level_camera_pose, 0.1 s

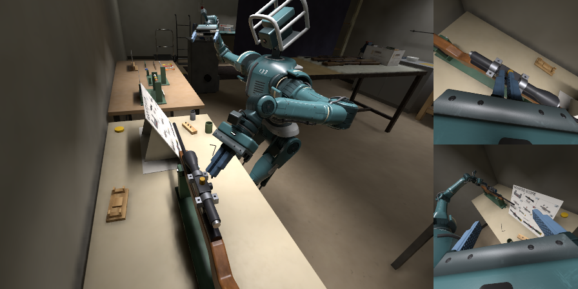R -59 158 1242, -16 36 -92, -97 8 21, 110. L 14 357 419, -55 71 -43, -63 -1 78, 7. Base. Camera 629, 4 55 83, 100 -7 0
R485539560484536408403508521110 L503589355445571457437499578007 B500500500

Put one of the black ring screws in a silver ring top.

L504589350445571456437499577000
